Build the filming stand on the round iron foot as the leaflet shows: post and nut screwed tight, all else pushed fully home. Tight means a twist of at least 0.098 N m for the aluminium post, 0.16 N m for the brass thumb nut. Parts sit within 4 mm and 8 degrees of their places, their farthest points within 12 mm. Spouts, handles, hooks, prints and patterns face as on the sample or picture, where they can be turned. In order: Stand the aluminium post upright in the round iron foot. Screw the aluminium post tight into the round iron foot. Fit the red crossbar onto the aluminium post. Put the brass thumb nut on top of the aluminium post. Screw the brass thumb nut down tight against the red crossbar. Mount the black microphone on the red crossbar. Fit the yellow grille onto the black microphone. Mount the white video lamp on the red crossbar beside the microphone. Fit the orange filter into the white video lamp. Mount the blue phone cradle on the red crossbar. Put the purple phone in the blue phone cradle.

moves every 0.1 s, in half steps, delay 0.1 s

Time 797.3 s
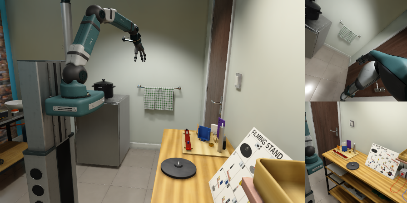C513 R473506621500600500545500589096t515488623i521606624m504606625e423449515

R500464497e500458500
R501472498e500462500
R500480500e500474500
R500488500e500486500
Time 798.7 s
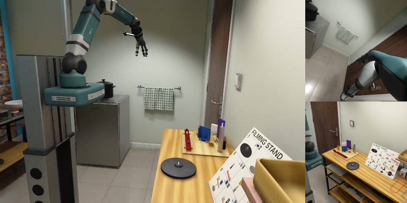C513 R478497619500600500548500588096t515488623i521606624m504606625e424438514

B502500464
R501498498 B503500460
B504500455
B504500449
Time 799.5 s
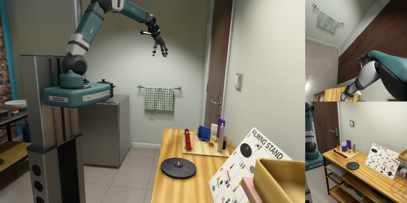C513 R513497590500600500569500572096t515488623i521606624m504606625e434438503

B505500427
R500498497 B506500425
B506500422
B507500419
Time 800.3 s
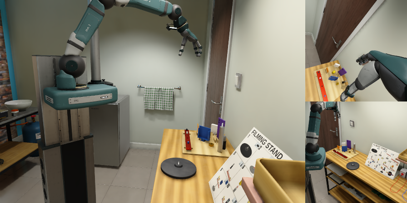C513 R554497522500600500594500534096t515488623i521606624m504606625e444438480

B507499413
B507499413
B507499414
B507499415
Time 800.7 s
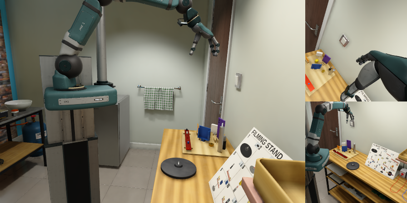C513 R561497478500600500600500508096t515488623i521606624m504606625e445438465

B507499416
B506499417
B506499420
B506499423
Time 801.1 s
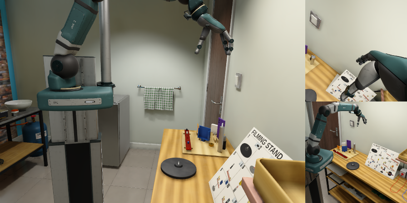C513 R558497435500600500599500483096t515488623i521606624m504606625e441438452

B505499426
B505499429
B505499433
B505499437
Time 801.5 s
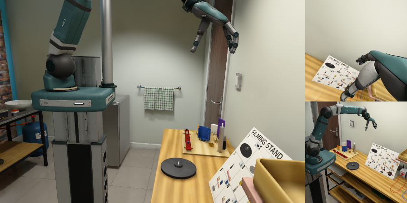C513 R545497398500600500592500462096t515488623i521606624m504606625e436438441

B504499441
R499500502 B504499446
B504499451
B503499456
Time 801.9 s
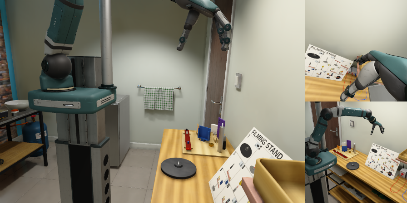C513 R530497372500600500584500446096t515488623i521606624m504606625e430438433

R500500500 B503499462
B502499467
B502500473
B501500478
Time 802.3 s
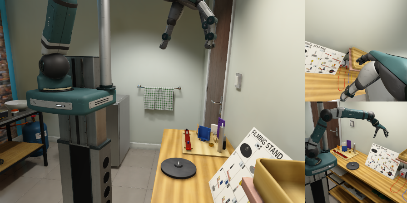C513 R517497356500600500577500436096t515488623i521606624m504606625e425438428

B501500484
R502500501 B501500490
B500500497
B494500503
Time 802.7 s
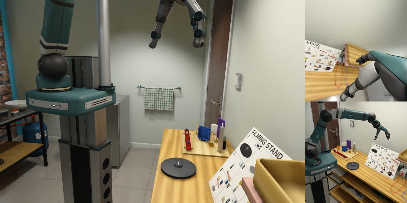C513 R511497350500600500574500432096t515488623i521606624m504606625e423438427

B484499508
B474499511
B465499512
B456499515
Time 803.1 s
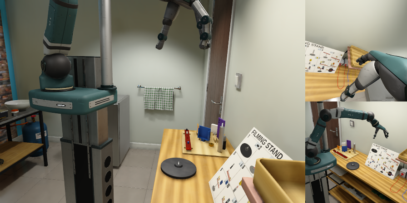C513 R517497359500600500576500435096t515488623i521606624m504606625e426438433

B448499521
R501498506 B442499525
B437499528
B433498531
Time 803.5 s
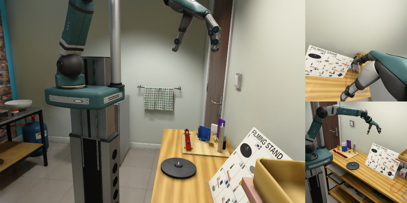C513 R531497387500600500580500440096t515488623i521606624m504606625e435438455

B431498533
B431498532
B433498531
B435498530
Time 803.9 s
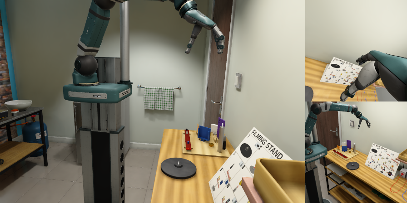C513 R547497428500600500585500448096t515488623i521606624m504606625e445438486

B440499528
B446499525
B453499523
B461499519
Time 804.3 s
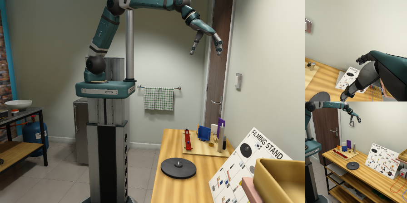C513 R558497466500600500590500455096t515488623i521606624m504606625e452438515

R499500494 B470500514
B480500509
B490500505
hold
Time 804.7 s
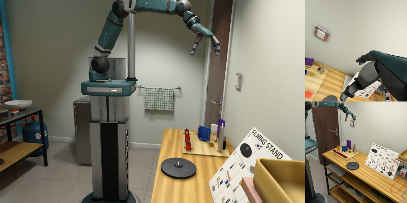C513 R563497486500600499591500459096t515488623i521606624m504606625e454438530

hold
hold
hold
hold
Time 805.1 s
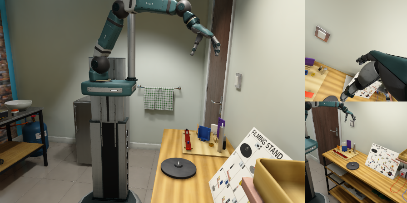C513 R563497486500600500591500460096t515488623i521606624m504606625e454438531

hold
hold
hold
hold
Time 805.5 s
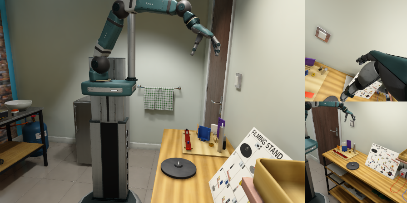C513 R563497487500600500592500460096t515488623i521606624m504606625e454438531

Ri501500500m501500500
Ri502500500m502500500
Ri502500500
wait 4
R513530503500498500500t500508501i500489501m500492500
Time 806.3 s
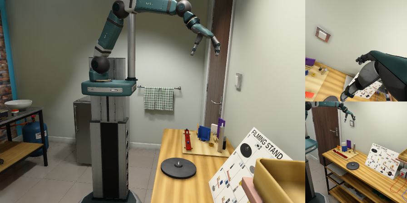C513 R563497487500600500592500460096t515488623i523605624m506606625e454438531

R529562505t500511501i500485501m500488500
R541588506500496500500t500514501i501487500m500488500
R545598507500496500500t500512500i501489500m500488500
R547604508500496500500t500512500i500488500m500488500
